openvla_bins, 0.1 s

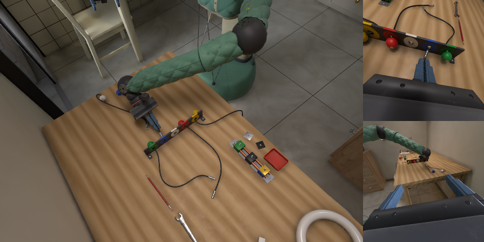R -388 -597 1198, 37 86 -36, -92 28 -27, 110. L -105 26 993, 55 82 16, -78 57 -25, 3. Camera 1642, -10 -50 -86

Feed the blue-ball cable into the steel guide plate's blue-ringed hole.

128 128 128 128 128 128 255 129 130 125 128 128 128 0
